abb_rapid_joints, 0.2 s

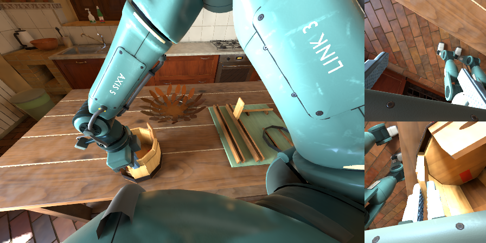R joints 134 -14 -131 103 -40 49 170, 334 46 134, -1 -10 -99, 100 -6 -1, 8. L joints 1 116 21 100 120 -106 19, 341 430 378, 0 1 -100, 1 -100 -1, 110. Torso joints 478. Base. Head -21 45. Camera 105 -29 509, 66 -26 -70, -36 -93 0
T_ROB_R: MoveAbsJ [134.1,-14.2,-131.1,102.6,-40.1,48.8,170.1], vmax, fine, tool0;
T_ROB_R: g_MoveTo 7.9;
T_ROB_L: MoveAbsJ [1.5,115.8,21.4,99.9,120.3,-105.9,19.3], vmax, fine, tool0;
T_ROB_L: g_MoveTo 110.0;
Set_torso [478.1];
Set_base [0.0,0.0,0.0];
Set_head [-21.0,44.7];

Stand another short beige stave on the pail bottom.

T_ROB_R: MoveAbsJ [134.3,-14.0,-130.9,102.6,-40.0,49.0,170.1], vmax, fine, tool0;
T_ROB_R: g_MoveTo 23.3;
Set_head [-20.9,44.7];
